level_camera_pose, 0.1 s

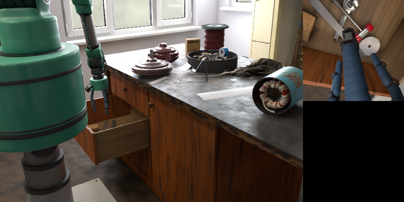R -314 680 1681, 3 100 4, 100 -4 6, 82. Camera 883, -1 35 94, 100 4 0
R422670670503600504600496506082

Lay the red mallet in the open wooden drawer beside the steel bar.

R419659668501600501600499506115
